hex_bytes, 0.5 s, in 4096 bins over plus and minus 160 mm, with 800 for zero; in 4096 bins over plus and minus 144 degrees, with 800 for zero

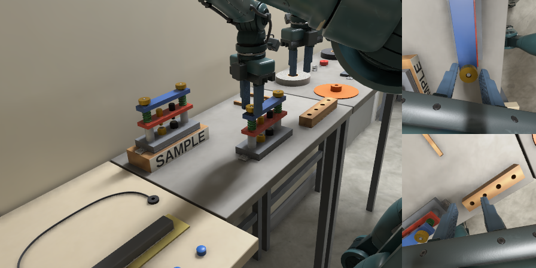R 264 306 975, 0 100 0, 90 0 43, 39. L 99 326 774, 0 100 0, 51 0 -86, 36. Base. Camera 456, -3 45 89, 100 7 0

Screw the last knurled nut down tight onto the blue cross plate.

800800800800800800A428007F57FE801803AC6FFF800800800
